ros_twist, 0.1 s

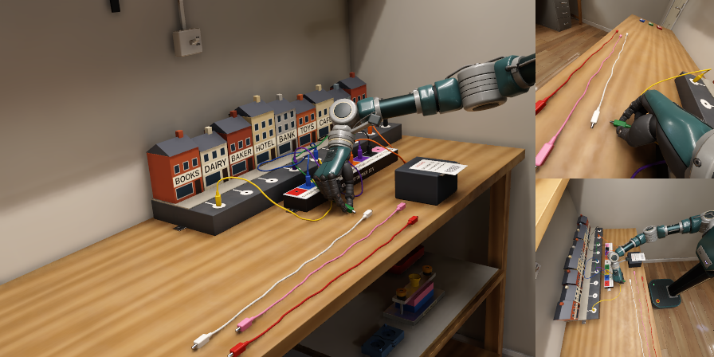R 585 30 17, -32 4 -95, 10 99 0, 0, tips 15 36 124, 17 57 125, 7 45 64, -10 42 57, -22 42 51. Base. Camera -160 1148 550, 62 -71 -32, -77 -64 -8

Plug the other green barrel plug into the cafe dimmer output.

twist: {linear: {x: 0.004, y: -0.002, z: 0.051}, angular: {x: 0.03, y: -0.09, z: 0.04}}
gripper: {position: 0.000}
thumb: {thumb_x: 0.000, thumb_y: 0.000, thumb_z: 0.000}
index: {index_x: 0.000, index_y: 0.000, index_z: 0.000}
middle: {middle_x: 0.000, middle_y: 0.000, middle_z: 0.000}
ring: {ring_x: 0.000, ring_y: 0.000, ring_z: 0.000}
little: {little_x: 0.000, little_y: 0.000, little_z: 0.000}
cmd_vel: {linear: {x: 0.000, y: 0.000}, angular: {z: 0.00}}
